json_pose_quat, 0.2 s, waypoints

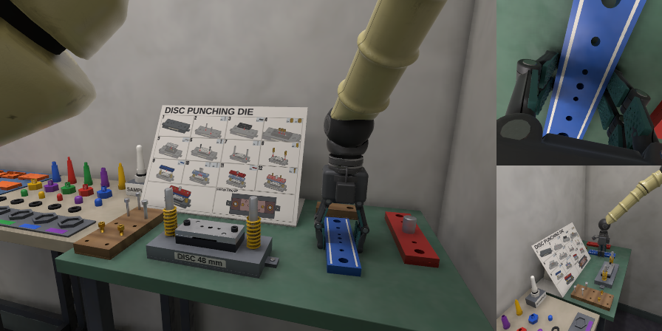R 606 -564 817, 0 0 -100, -13 -99 0, 61. Base. Camera 21 -428 1114, 97 8 -24, 8 -100 0
{"arm": {"position": [0.606, -0.564, 0.817], "rotation": [0.001, -0.998, 0.063, -0.002], "gripper": 0.061}, "base": [0.000, 0.000, 0.000]}

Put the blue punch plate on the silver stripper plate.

{"arm": {"position": [0.606, -0.565, 0.816], "gripper": 0.046}}
